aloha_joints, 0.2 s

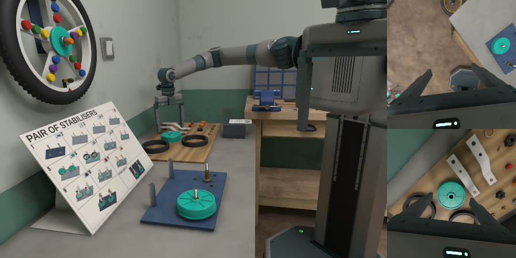R joints 59 88 -70 101 86 -79 106, 448 -623 70, 0 0 -100, -100 4 0, 118. L joints 107 52 -89 107 104 -100 71, 562 299 304, 0 0 -100, 26 -97 0, 128. Torso joints 677. Base. Camera 978 519 442, -48 -83 -29, -86 51 -4
[1.865, 0.904, -1.560, 1.862, 1.812, -1.748, 1.241, 1.00, 1.022, 1.534, -1.224, 1.766, 1.508, -1.371, 1.843, 0.92, 0.677, 0.000, 0.000, 0.000]

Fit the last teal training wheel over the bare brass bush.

[1.865, 0.904, -1.560, 1.862, 1.812, -1.748, 1.240, 1.00, 1.023, 1.531, -1.223, 1.769, 1.506, -1.375, 1.848, 0.92, 0.677, 0.000, 0.000, 0.000]
